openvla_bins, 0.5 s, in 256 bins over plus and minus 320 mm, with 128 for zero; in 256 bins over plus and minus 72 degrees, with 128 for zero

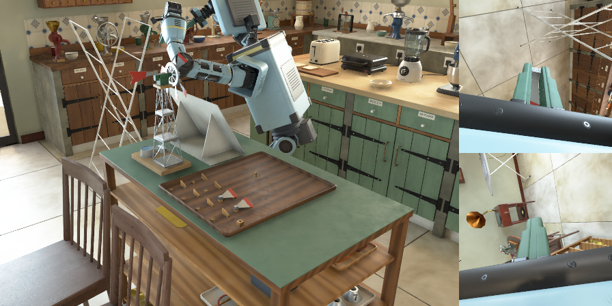R -261 -759 2677, -81 58 7, 47 57 67, 0. L -356 -594 2332, -39 52 76, -16 -85 50, 12. Base. Camera 1692, -1 -92 -40

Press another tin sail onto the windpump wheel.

128 128 128 128 128 128 0 128 128 128 128 128 128 0 134 122 135
